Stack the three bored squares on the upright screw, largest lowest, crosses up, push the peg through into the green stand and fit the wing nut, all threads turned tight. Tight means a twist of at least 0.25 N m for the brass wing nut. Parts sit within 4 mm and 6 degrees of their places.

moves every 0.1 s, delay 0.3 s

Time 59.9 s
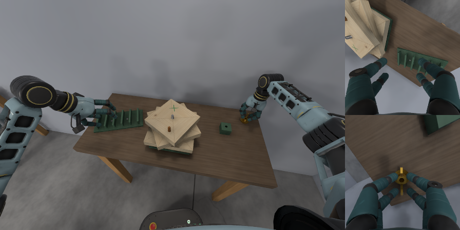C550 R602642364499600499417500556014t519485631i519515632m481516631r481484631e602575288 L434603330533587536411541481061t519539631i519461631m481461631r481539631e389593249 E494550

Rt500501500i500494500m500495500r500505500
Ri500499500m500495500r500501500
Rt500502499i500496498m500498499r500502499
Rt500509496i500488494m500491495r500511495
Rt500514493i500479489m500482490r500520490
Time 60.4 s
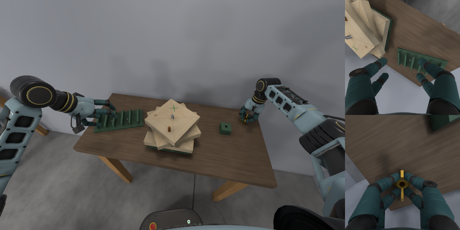C550 R602646364500600500417500556003t519489632i519509632m481509631r481490632e601577289 L434603330533587536411541481061t519539631i519461631m481461631r481539631e389593249 E494550

Rt500517491i500475485m500478487r500525486
Rt500516493r500523487
R499498499
R499495499
R498490499500499500500
R494482498501497501500
R486474498502494502500
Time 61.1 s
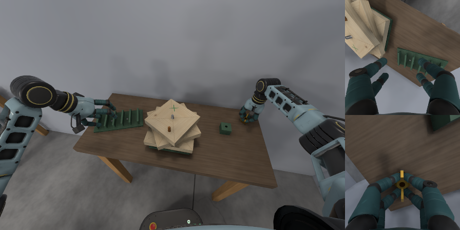C550 R602646364500600500417500556000t519491631i519507631m481508630r481491631e601577288 L434603330533587536411541481061t519539631i519461631m481461631r481539631e389593249 E494550

R473468498503489503500
R460465498505484504500e510490494
R445463496507479505500
R435462495508475507500
R429462493508473508500
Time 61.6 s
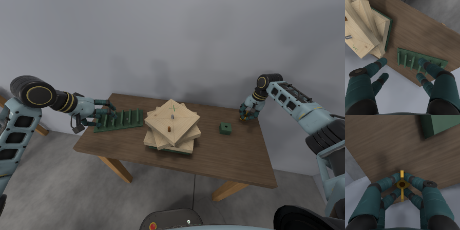C550 R597638364498600502413497549000t519491631i519507631m481508630r481491631e604575286 L434603330533587536411541481061t519539631i519461631m481461631r481539631e389593249 E494550

R427463491508473509500
R426463490507473509500
R426463488506474509500
R426463486506474508500
R426464485505474507500e482497518
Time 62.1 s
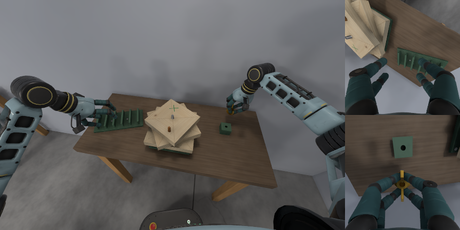C550 R570623362486598511402485516000t519491631i519507631m481508630r481491631e606573285 L434603330533587536411541481061t519539631i519461631m481461631r481539631e389593249 E494550

R426465482504472504500e477495522
R426467480504471502500
R426469478503469498500
R428473477503468494500
R431478475502468489500
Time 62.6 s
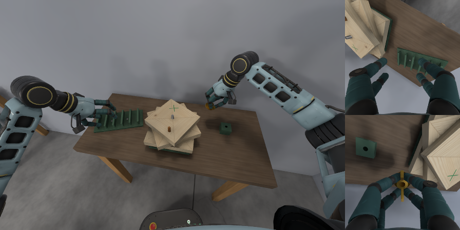C550 R540609356474596510405477478000t519491631i519507631m481508630r481491631e599572292 L434603330533587536411541481061t519539631i519461631m481461631r481539631e389593249 E494550

R436484474501468486500
R444492475500471484500
R454500477499474484500
R467507482499481486500e459486512
R478512487500487490500e474487507
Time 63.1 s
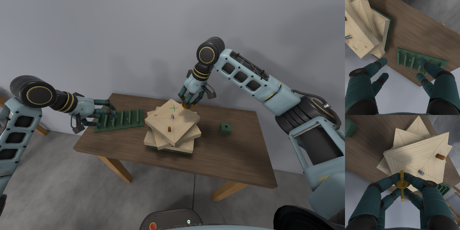C550 R514600348481598503420487441000t519491631i519507631m481508630r481491631e583569302 L434603330533587536411541481061t519539631i519461631m481461631r481539631e390593249 E494550

R489513492500493494500e485491504
R496512496
R500508498
R501504499
hold
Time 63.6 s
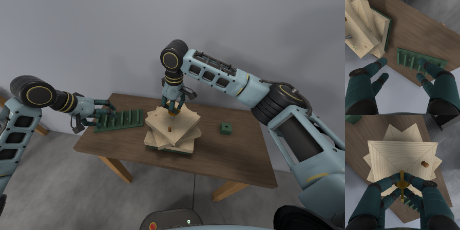C550 R500603341500600500438500422000t519491631i519507631m481508630r481491631e568564307 L434603330533587536411541481061t519539631i519461631m481461631r481539631e390593249 E494550

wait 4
R502499499
hold
hold
R502499499
hold
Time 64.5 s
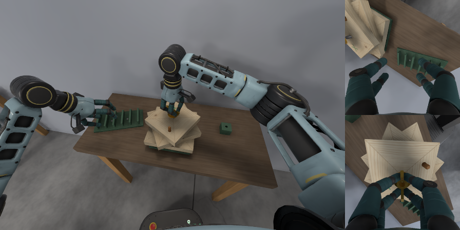C550 R500605341500600499438500421000t519491631i519507631m481508630r481491631e568564307 L434603330533587536411541481061t519539631i519461631m481461631r481539631e390593249 E494550

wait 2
R501500499
R500503499501501500500
R499505500501503500500
R499505500501508500500
R500505500500513500500
R501504499500516500500
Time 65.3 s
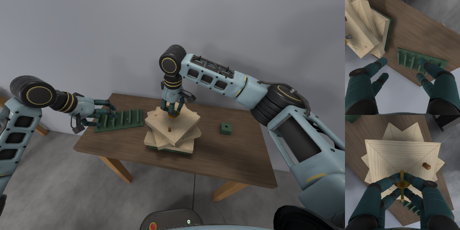C550 R500606341500600500438500422000t519491631i519507631m481508630r481491631e568564307 L434603330533587536411541481061t519539631i519461631m481461631r481539631e390593249 E494550

R501503499500517500500
R501502499500517500500
R501502499500518500500
R501502499500518500500
R501503499501516500500
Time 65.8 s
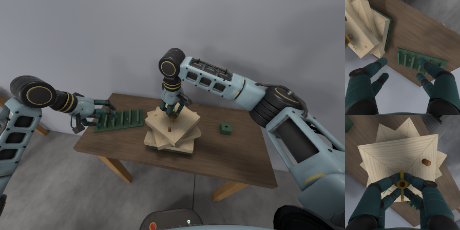C550 R500608341500600500423500437000t519491631i519507631m481508630r481491631e567566307 L434603330533587536411541481061t519539631i519461631m481461631r481539631e390593249 E494550

R501504499
R501505498
R501505498
R501504499500509501500
R501502499500530501500
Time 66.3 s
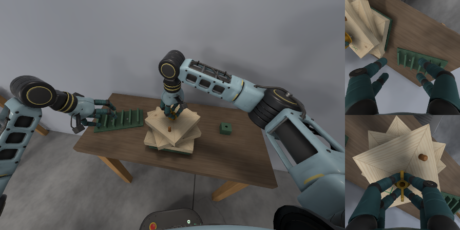C550 R500610341500600500412501452000t519491631i519507631m481508630r481491631e567567307 L434603330533587536411541481061t519539631i519461631m481461631r481539631e390593249 E494550

R500501498500551501500e498503500
R500501498500565500500
R500501498500571500500
R500500498500573500500
R500500498500565500500
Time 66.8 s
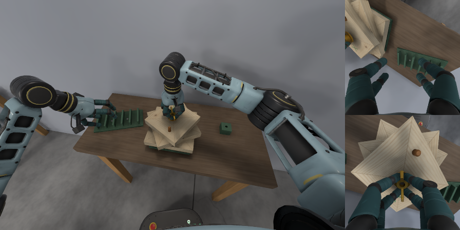C550 R500611341500600500401500486000t519491631i519507631m481508630r481491631e567568306 L434603330533587536411541481061t519539631i519461631m481461631r481539631e390593249 E494550

R500500498500544500500
hold
hold
hold
hold
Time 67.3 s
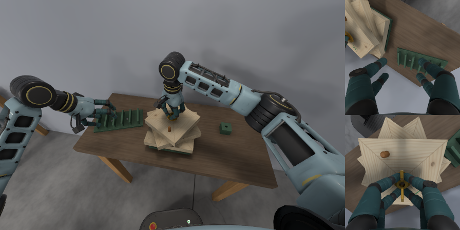C550 R500611341500600500427500568000t519491631i519507631m481508630r481491631e566571306 L434603330533587536411541481061t519539631i519461631m481461631r481539631e390593249 E494550

Rt500506497i500487493m500489495r500512494
Rt500493499i500504499m500504499r500496499
Rt500486503
R500500498t500483504i500504499m500504499r500496499
Rt500483503i500504499m500504499r500495499
Rt500483502i500505500m500505500r500496501
Rt500483501i500506501m500507501r500498501
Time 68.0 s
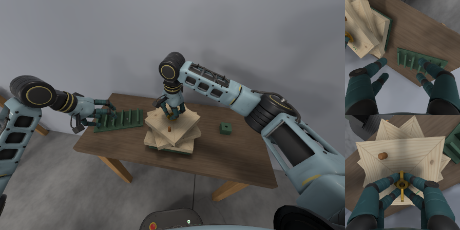C550 R500611341500600500428500569008t519485631i519510630m481510630r481489630e566571306 L434603330533587536411541481061t519539631i519461631m481461631r481539631e390593249 E494550

R501500499t500482499i500507501m500508501
Rt500482498i500507501m500508501r500500501
Rt500482497i500507501m500508501
Rt500483496i500507501m500507501
Rt500485496i500506500
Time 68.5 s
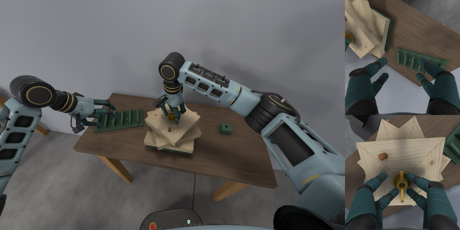C550 R500611341500600500428500569047t519455634i519518631m481519630r481484630e566571306 L434603330533587536411541481061t519539631i519461631m481461631r481539631e390593249 E494550

Rt500488496
Rt500491497
R501498499t500497499
R501494499t500498499
R501488500501500501500t500498499
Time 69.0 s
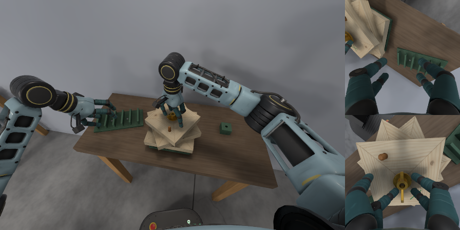C550 R500611341500600500428500569079t519430629i519526631m481527631r481484631e566571306 L434603330533587536411541481061t519539631i519461631m481461631r481539631e390593249 E494550

R500482501503501502500t500498499
R499478504507502505500
R497477508511504508500
R496478512516506511500
R495479515520507513500
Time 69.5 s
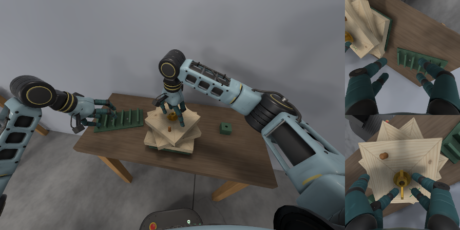C550 R500607341499600502428498569084t519426627i519527631m481527631r481484631e567570306 L434603330533587536411541481061t519539631i519461631m481461631r481539631e390593249 E494550

R494483515521507514500e520500496
R494489514520507513500
R495497511516505511500
R496506507510503507500
R497511504506502504500
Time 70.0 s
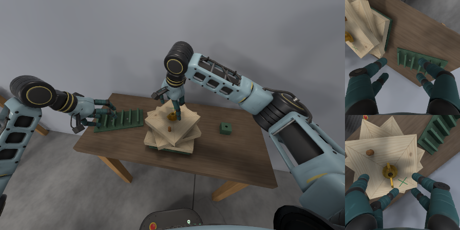C550 R497599347486596523435473571084t519426627i519527631m481527631r481484631e572569305 L434603330533587536411541481061t519539631i519461631m481461631r481539631e390593249 E494550

R498512502
R493509500
R480505498
R472502504
R470500515
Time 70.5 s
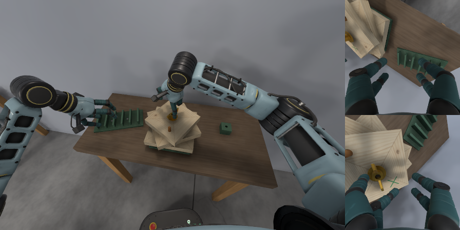C550 R495601351478590538442457569084t519426627i519527631m481527631r481484631e576572304 L434603330533587536411541481061t519539631i519461631m481461631r481539631e390593249 E494550

R479499528
R494499536t501501501
R511499536
R526499529t500501501
R536499516
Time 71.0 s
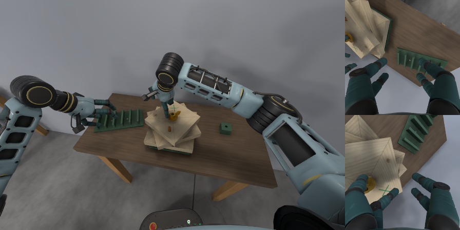C550 R485603357479590538442457570086t519424626i519527631m481527631r481484631e565571306 L434603330533587536411541481061t519539631i519461631m481461631r481539631e390593249 E494550

R541500500t499500500
R537500484
R527500470t499498499e534505490
R512500462t499497498e522503493
R496501460t499497498e508502497
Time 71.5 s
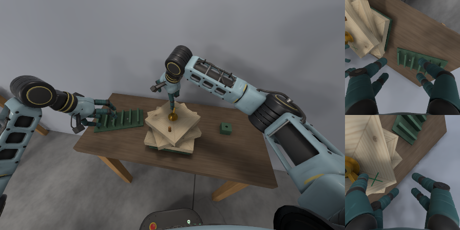C550 R496602365478590539443456569085t519426627i519527631m481527631r481484631e574572304 L434603330533587536411541481061t519539631i519461631m481461631r481539631e390593249 E494550

R480501467t499497498
R468500478t500498499
R462499494t501500500
R463500510499500500500
R472500524t501501501
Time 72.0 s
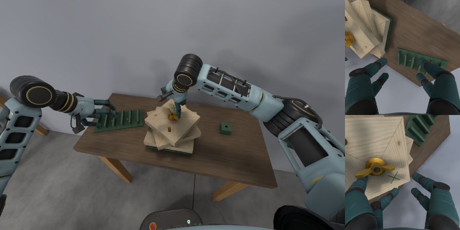C550 R497603351478589539443456569087t517424626i519527631m481527631r481484631e577573303 L434603330533587536411541481061t519539631i519461631m481461631r481539631e389593249 E494550

R485499534t501501501
R502499537t501501501
R518499534
R531499523t500503502
R540500508
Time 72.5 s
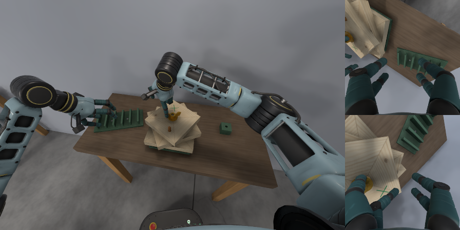C550 R486603357479590538442457570089t518421625i519527631m481527631r481484631e566571306 L434603330533587536411541481061t519539631i519461631m481461631r481539631e390593249 E494550

R540500492t499502501
R533500476
R520500466t499500500e529504491
R504500460e517503494
R487500463e501502499
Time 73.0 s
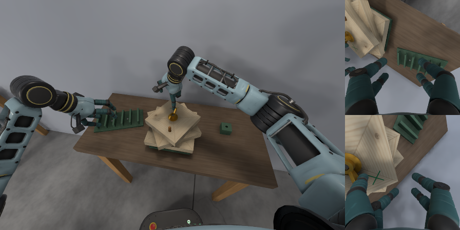C550 R498603364478590539443456569085t519426628i519527631m481527631r481484631e575572304 L434603330533587536411541481061t519539631i519461631m481461631r481539631e390593249 E494550

R473500471
R464500486
R461500502
R467500517
R477499530
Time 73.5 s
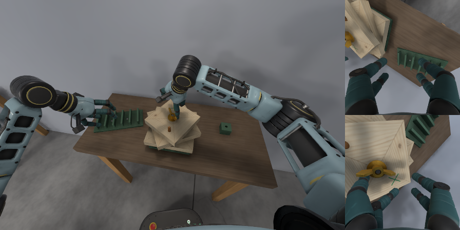C550 R495603351478589539443456569085t518426628i519527631m481527631r481484631e575573304 L434603330533587536411541481061t519539631i519461631m481461631r481539631e389593249 E494550

R494499536
R511499537
R526500529t499502501
R537500516
R540500500
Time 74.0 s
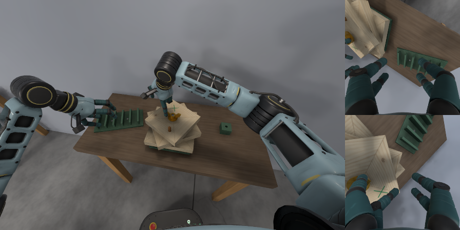C550 R485603358479590538442457570087t519423626i519527631m481527631r481484631e565571306 L434603330533587536411541481061t519539631i519461631m481461631r481539631e390593249 E494550

R537500483
R526500470e533503491
R512500462
R496500461
R480500466
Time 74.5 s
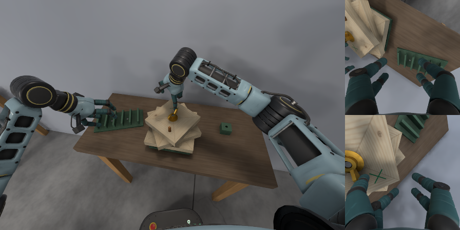C550 R499603363478590539443456569084t518427628i519527631m481527631r481484631e577573303 L434603330533587536411541481061t519539631i519461631m481461631r481539631e390593249 E494550

R468500478
R461500493
R464500510
R471499525
R486499534
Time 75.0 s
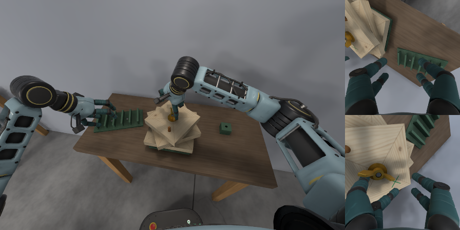C550 R495604351478590539443456569085t517426628i519527631m481527631r481484631e576573303 L434603330533587536411541481061t519539631i519461631m481461631r481539631e389593249 E494550

R502499538
R519500533
R532500523
R539500508t499502501
R540500492
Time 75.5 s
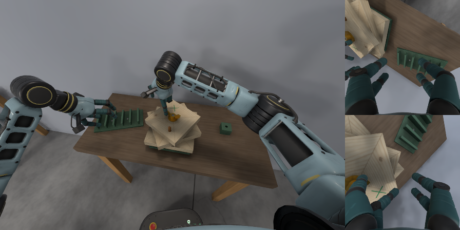C550 R486604360479590538442457570087t518423626i519527631m481527631r481484631e565571306 L434603330533587536411541481061t519539631i519461631m481461631r481539631e390593249 E494550

R531500477e535503491
R516500467
R504500468
R498500478
hold
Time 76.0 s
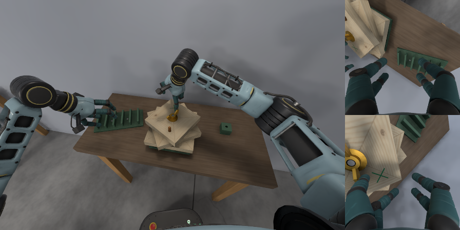C550 R499604361478589539443456569083t517427628i519527631m481527631r481484631e577573303 L434603330533587536411541481061t519539631i519461631m481461631r481539631e390593249 E494550

hold
hold
R501499498
Rt502509503i500495500m500495500r500495500
R501495498t502519503
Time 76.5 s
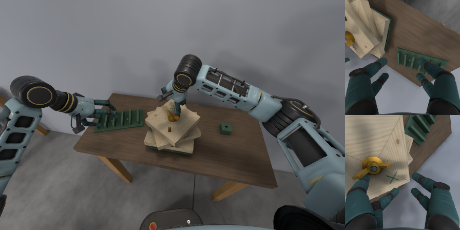C550 R499604355478590538442456569083t517427628i519527631m481527631r481484631e579573302 L434603330533587536411541481061t519539631i519461631m481461631r481539631e390593249 E494550

R501491498500499500500i500495500m500495500
R501486498500494498500t501513500i500497500m500497500
R501484496499486496500t500511500m500498500
R501488493499473492500t500512500
R501493490498461489500t500512500
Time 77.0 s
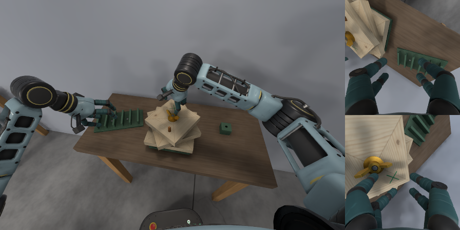C550 R499602355478590538441457568059t519446631i519522631m481522631r481480631e579572303 L434603330533587536411541481061t519539631i519461631m481461631r481539631e390593249 E494550

R502499487498452486500t500511500
R502502486497447485500t500512500
R501503486497445484500t500512500
R501503485497444484500t500512500
R501503485497443484500t500506500i500499500m500499500r500501500
